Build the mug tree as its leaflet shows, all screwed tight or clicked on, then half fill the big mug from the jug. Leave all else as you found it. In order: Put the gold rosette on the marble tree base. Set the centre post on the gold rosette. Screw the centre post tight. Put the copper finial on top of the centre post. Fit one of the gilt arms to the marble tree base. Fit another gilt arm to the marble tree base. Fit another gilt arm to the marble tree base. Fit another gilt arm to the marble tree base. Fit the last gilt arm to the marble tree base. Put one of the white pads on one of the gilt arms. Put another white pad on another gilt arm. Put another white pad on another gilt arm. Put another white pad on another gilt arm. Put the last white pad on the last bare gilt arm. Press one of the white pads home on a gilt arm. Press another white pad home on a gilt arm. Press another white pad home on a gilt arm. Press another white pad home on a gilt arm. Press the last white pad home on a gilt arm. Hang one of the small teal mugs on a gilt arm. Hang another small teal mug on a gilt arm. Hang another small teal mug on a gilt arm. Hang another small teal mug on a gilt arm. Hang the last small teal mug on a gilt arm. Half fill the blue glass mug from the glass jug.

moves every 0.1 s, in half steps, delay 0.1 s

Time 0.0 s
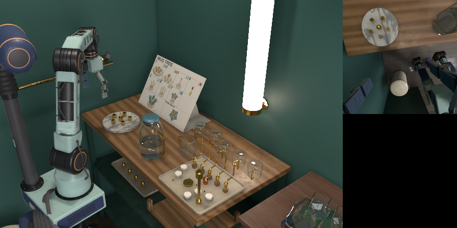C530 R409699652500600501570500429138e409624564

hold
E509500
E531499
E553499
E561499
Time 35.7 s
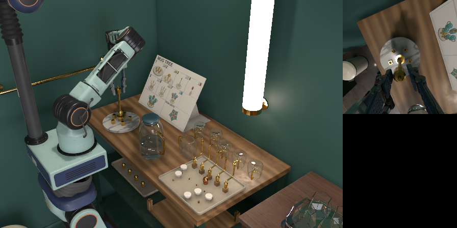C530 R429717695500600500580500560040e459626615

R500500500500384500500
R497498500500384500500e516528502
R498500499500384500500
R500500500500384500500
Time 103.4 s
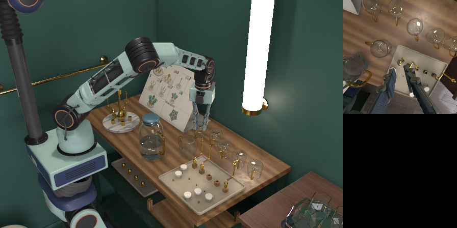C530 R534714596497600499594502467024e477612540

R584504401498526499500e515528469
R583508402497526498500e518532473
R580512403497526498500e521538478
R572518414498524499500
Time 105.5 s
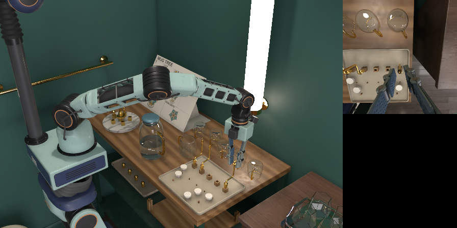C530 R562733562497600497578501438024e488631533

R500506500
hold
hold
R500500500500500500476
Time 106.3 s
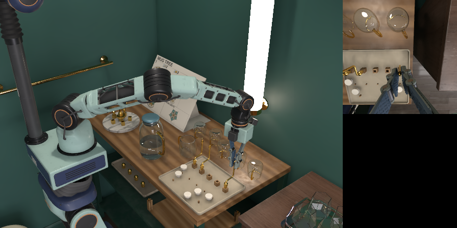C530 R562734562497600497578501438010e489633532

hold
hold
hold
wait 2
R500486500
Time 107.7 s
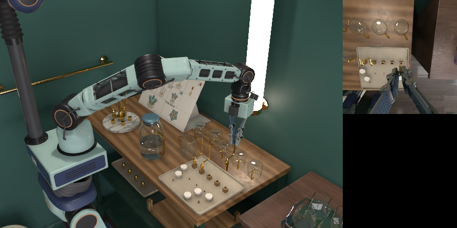C530 R560703566498600497582500443009e481617535

R455416557500468503500
R442432571500458503500
R428448586502448501500e469462512
R417468595502442501500e471468508
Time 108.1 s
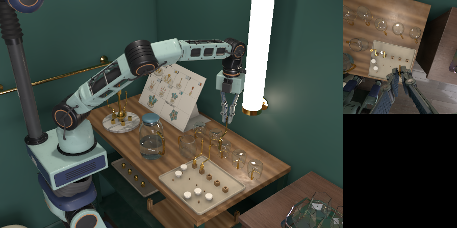C530 R549686579498600497595501467009e473608538

R414488598503438502500
R413506600502438504500
R412518599503440502500
R410522597503440502500e498494519
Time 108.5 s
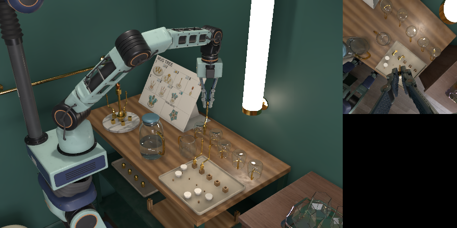C530 R533683598499600497600502508009e470603541

R411522593503438502500e506500519
R409522592503438502500e506502525
R403522590502438501500e507504530
R401520586502438501500e509506534
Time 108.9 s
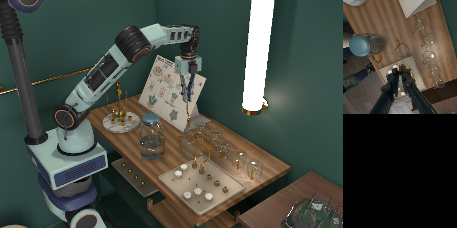C530 R513688619499600498585502552009e470602546

R398520584502438501500e511508538
R396522580503440502500
R394522578503438502500
R391522576502438501500
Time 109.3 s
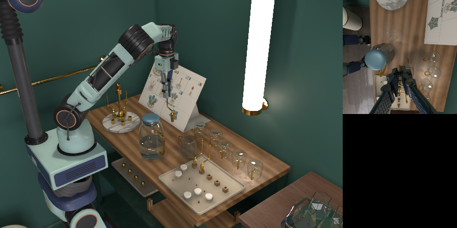C530 R491693637500600498553502585009e472604555

R391522573502438501500e512520561
R390520568502438501500e512524564
R387520565502438501500e505524571
R385522564502440501500e498524576
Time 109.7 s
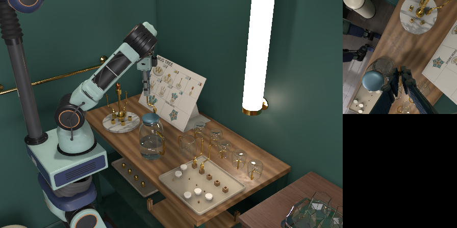C530 R464698654500600498502502600009e473609573

R383522563502440501500e493526582
R387524561502440501500e488530586
R387528561503440502500e481534588
R389532559503442502500e476538589
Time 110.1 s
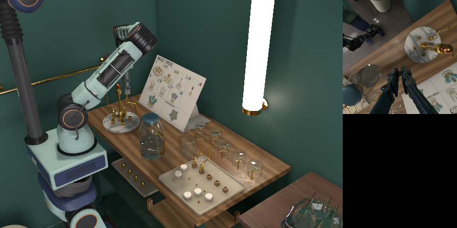C530 R438704668500600498458502591009e470616593

R395536557502446501500e469540589
R411540549503454500500e469540579
R429544539503462500500
R456544522502476501500
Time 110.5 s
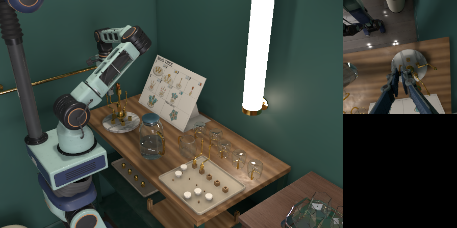C530 R419711678501600499429501571009e465622607

R477540510502488501500
R492530504502496501500
R500518500
R502508501
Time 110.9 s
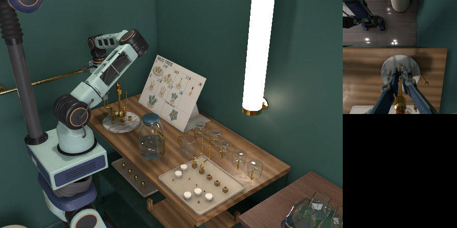C530 R412719682501600500421501561009e462627614

hold
R500500500
hold
hold
R497508500
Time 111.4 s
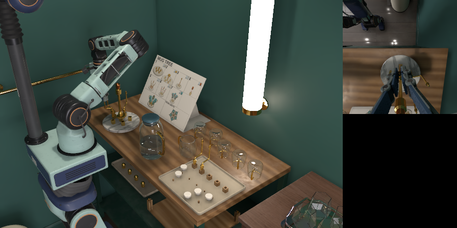C530 R412721682500600500421500562009e462628614

R496518499501500498500
R497524500
R500522500
R500518500
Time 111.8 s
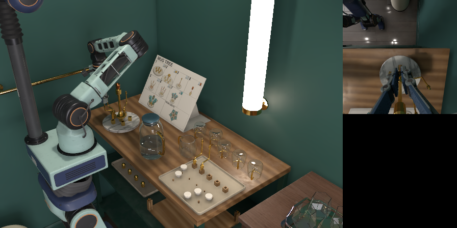C530 R412725682501600500421501562009e462629615

R500512500
R500506500
hold
hold
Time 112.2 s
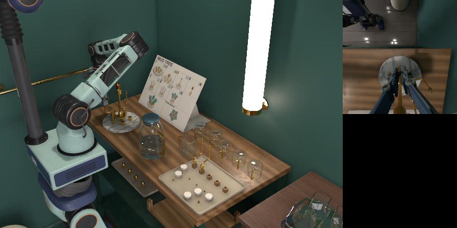C530 R412727682501600500421501562009e462630615

R500510500
R500520500e505514504
R500522500
R500516500500502500515
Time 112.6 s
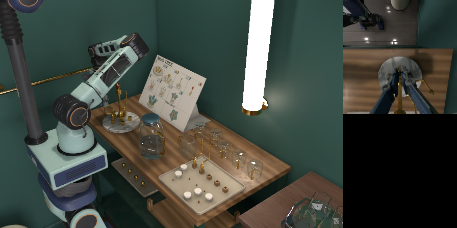C530 R412730682501600500421501562009e462632616

R498508499
hold
R500500500
hold
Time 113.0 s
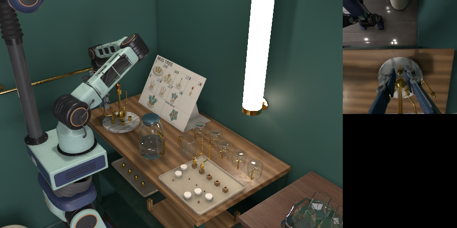C530 R412731682501600500422501562024e462632616

hold
R500486500
R501470498
R509444494500502500500
R520426487500508500500e511462466
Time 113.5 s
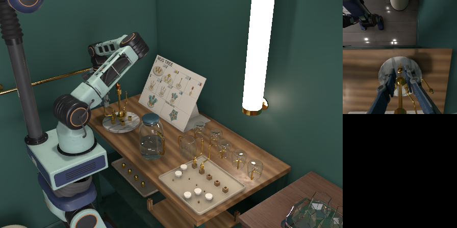C530 R412724681501600500422501563024e462629614

R542420471500516500500e523456445
R565428453499526502500e531452426
R585442439499536502500e538452406
R600454430499540502500e536456397
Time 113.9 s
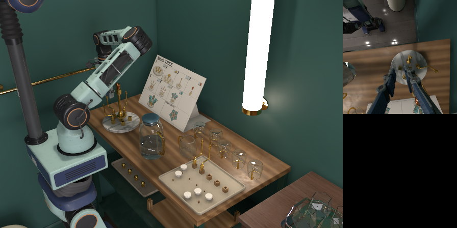C530 R425709672500600501435500576024e469618598

R606466424497544500500e533462392
R607474423497546500500e526470395
R609482424497544500500
R610488422497544500500
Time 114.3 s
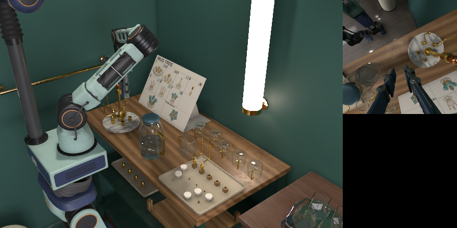C530 R449703656500600501463499593024e475611574

R611492421497546500500
R610494422497546500500e504490411
R610500422497546500500e503498420
R610504422497546500500e498498429
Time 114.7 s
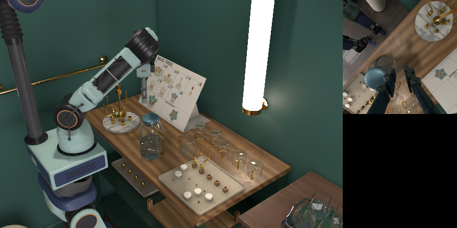C530 R473701639498600500497500600024e476609554

R611508421497546500500e496500435
R610510422497544500500e498504446
R610516422497544498500e500510453
R609520424497544498500
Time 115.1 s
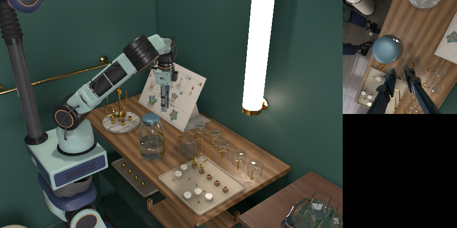C530 R497704621498600499531501595024e476610541

R609524424497544498500
R609526424497546500500
R609532424497546500500e518530476
R604536428497542498500e522536481
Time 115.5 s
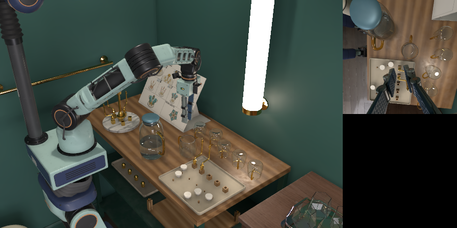C530 R518709607496600499558503581024e477613536

R592542434497536498500
R574544448497530498500
R552540467500520497500
R530536483500512497500
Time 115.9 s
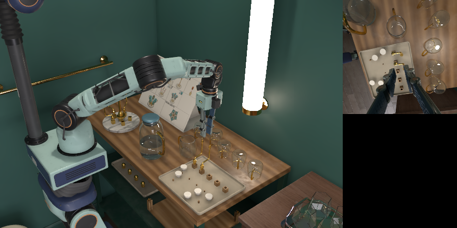C530 R538719593496600498578504563024e483623533

R513528492
R504518498498502499500
R500508500
hold
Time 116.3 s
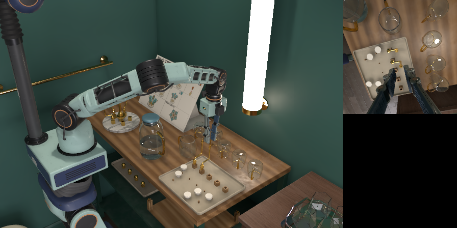C530 R539723592496600498580504560024e485625533

hold
hold
R502508501
R502518501
R500532503
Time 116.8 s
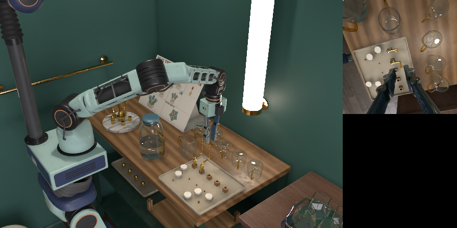C530 R539724592497600497579504561024e485625533

R499540502e511522496
R500540500501498498500
R501532498
R500520500
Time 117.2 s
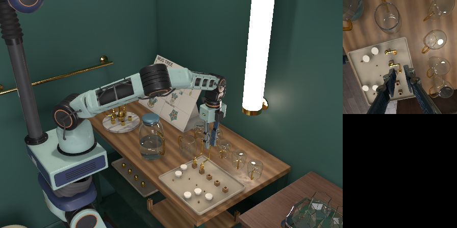C530 R540732592497600498579504561024e487630533

R499512502
hold
hold
hold
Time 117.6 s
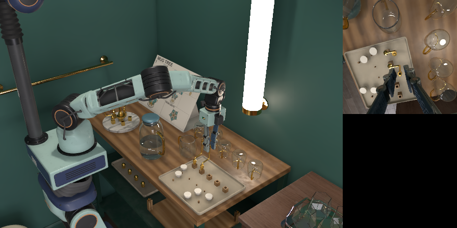C530 R539734592497600498579504561024e488630533

R500500500498500499476
hold
hold
hold
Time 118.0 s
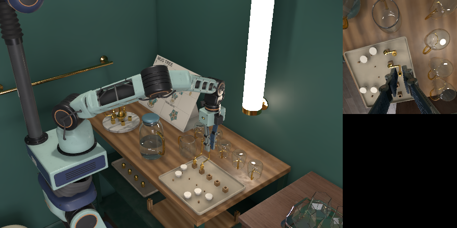C530 R539734592498600497579503561010e488630534

hold
hold
hold
hold
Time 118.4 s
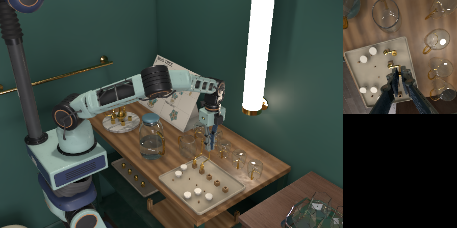C530 R539734592498600497579503561009e488630534

hold
hold
R502486501
R502468501
R502440501
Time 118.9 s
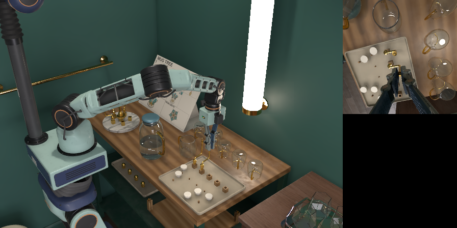C530 R540731592498600497579504561009e487628534

R502414504500502500500
R497396510500504500500e476460502
R491392518500508500500e475460506
R481394528499514502500
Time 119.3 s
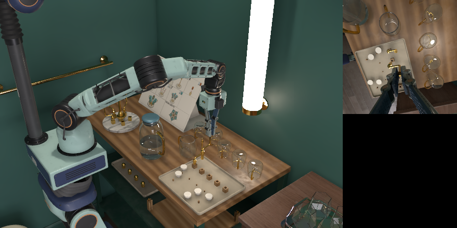C530 R539710594498600498581503559009e482619534

R469402545499522502500
R454420568500532500500
R437440588500542497500e474456548
R425470601498548499500
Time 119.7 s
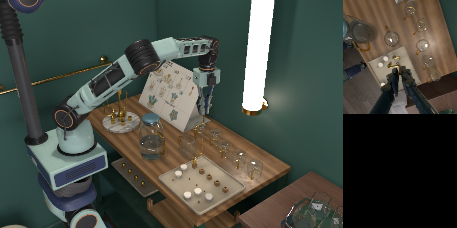C530 R531694606498600498591503542009e477611540

R420494607500552500500
R416512607501556498500
R412520601500556497500e482482564
R406522597501556498500e482486561
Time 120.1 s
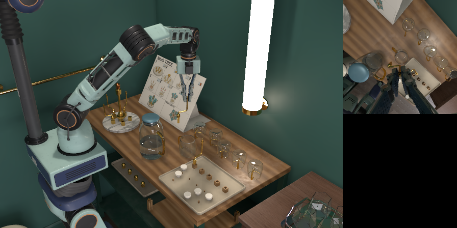C530 R511694631499600498600501499009e471603557

R402522592501556498500e476486562
R394522586501558498500e471484563
R389522582501558498500e466484562
R386522572503556500500e464484558
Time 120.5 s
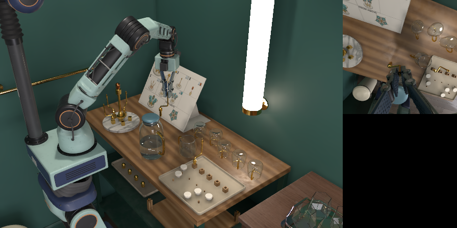C530 R488699650500600499590499457009e465600571

R384520566503556500500e461486556
R380520560503556500500
R378522556501554498500
R379528552500552500500
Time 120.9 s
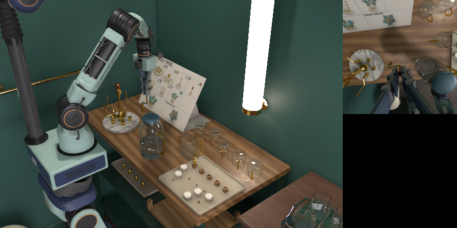C530 R465703662501600500569499428009e458598581

R383534550503552500500
R398542544503546500500e468510556
R418546533503536500500e479518552
R449548522502524501500
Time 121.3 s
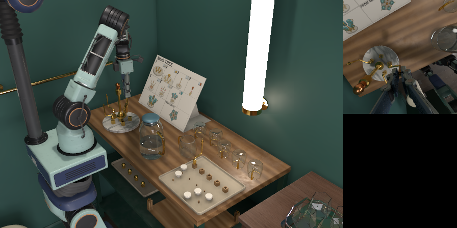C530 R439713673502600500537499407009e447599597

R474544511502512501500
R492532504
R500520500
hold
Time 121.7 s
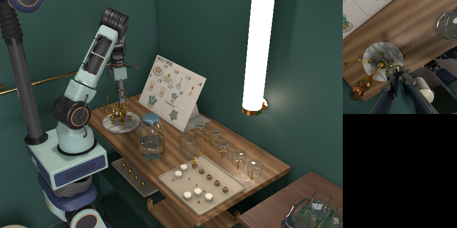C530 R436720675501600501532500405009e447602601

R500502500
R500500500
hold
R501502498
R501510498500500503500
R501520498498500506500
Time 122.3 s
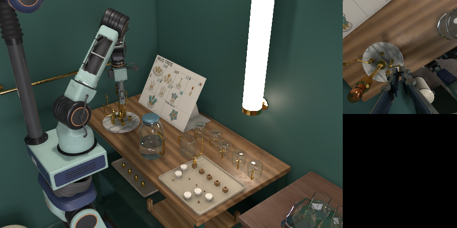C530 R436721675501600501532500405009e447603602

R501524498
R502522501
R500518500
R500512500
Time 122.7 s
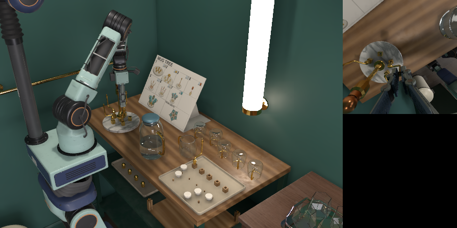C530 R436726674499600500532500405009e449605604

R498506499
hold
R500500500
hold
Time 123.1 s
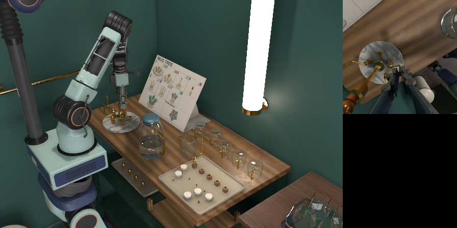C530 R436727674499600500532500405009e449606604

R500502500
R500510500
R500520500
R500522500
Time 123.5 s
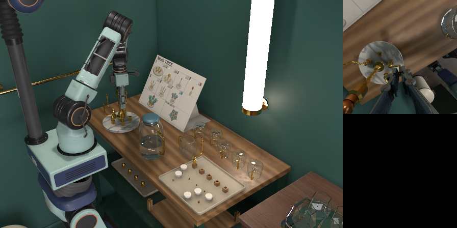C530 R436728674499600500532500405009e449607605

R500516500500500500515
R500508500
R500502500
hold
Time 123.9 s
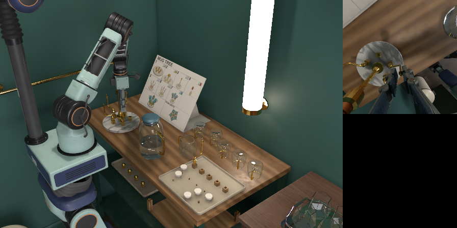C530 R436731675499600500532500405024e449608606

hold
hold
R500488500
R501470498
R505444496
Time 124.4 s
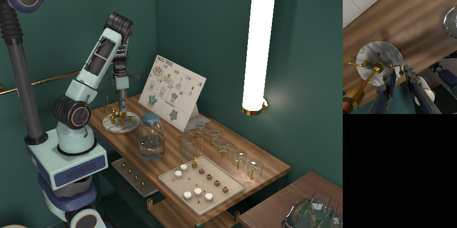C530 R436730675499600500532500405024e449606605

R513426490500498500500e499468457
R534418475500494500500
R557422457499490502500
R577436440499486502500
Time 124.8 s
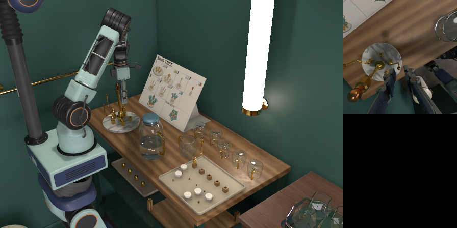C530 R441714671499600500535501406024e449598593

R591450431499482502500
R601464425499480502500e519480424
R603474422499480502500e521488431
R604484420497480500500e519492437
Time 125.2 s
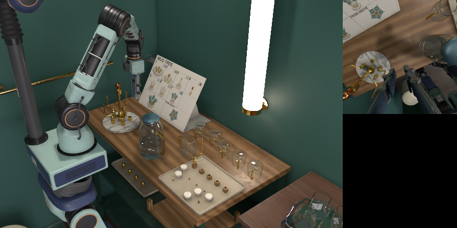C530 R461703655498600500548501412024e452593576

R603490422497480500500e519498444
R604498420498480499500e522504447
R604504420500482500500
R604510420499480502500
